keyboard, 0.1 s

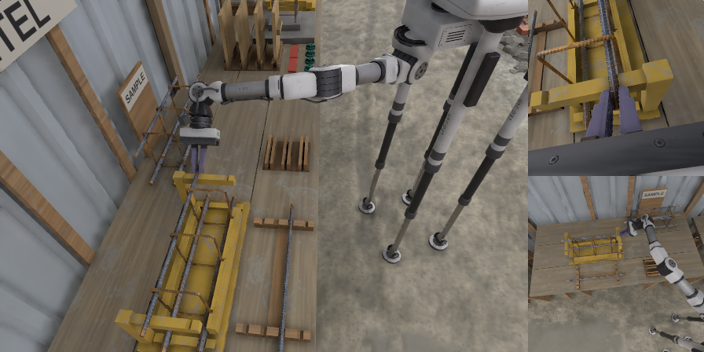R -246 716 670, -10 65 -75, -99 0 12, 10. Base. Camera 873, -5 75 66, 100 7 0

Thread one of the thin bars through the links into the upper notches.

> z13
